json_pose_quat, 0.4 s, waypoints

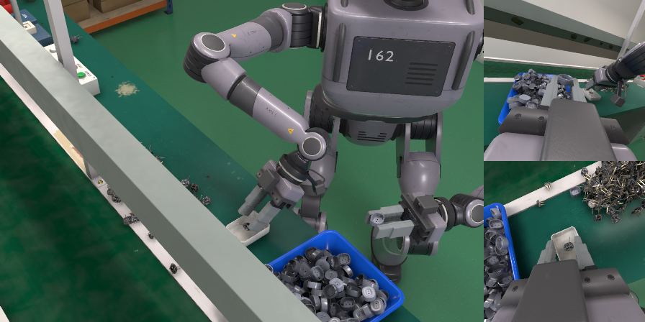R 498 -304 51, 35 -57 -75, -85 -52 -1, 39. L 559 -59 134, 40 -91 14, -92 -40 0, 26. Camera 1312 -235 979, -73 -8 -68, -11 99 0
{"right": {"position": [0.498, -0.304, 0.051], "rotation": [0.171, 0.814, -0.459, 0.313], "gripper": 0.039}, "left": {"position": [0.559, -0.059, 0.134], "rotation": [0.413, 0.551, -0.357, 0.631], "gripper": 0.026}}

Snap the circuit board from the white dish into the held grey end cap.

{"right": {"position": [0.502, -0.311, 0.043]}, "left": {"rotation": [0.410, 0.552, -0.355, 0.633], "gripper": 0.000}}
